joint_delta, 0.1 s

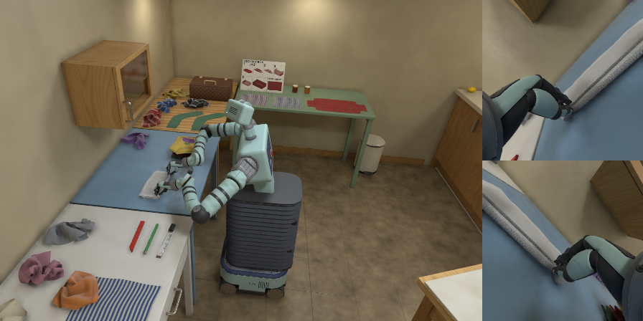R joints 83 35 -80 111 42 -110 134, 568 -11 24, 47 0 -88, 88 1 47, 1, tips 13 30 104, 19 44 106, 4 44 106. L joints 52 62 -52 125 27 -84 105, 573 194 25, 47 0 -88, -88 0 -47, 1, tips 12 -30 105, 18 -44 106, 3 -43 107. Torso joints 149. Base. Camera 13 1661 1227, 6 -84 -54, -99 -10 5

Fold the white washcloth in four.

R500502501504502497500499t504533482i496476487m500487492 L501501501501502499499499t505464480i496524487m502513492 B500500500
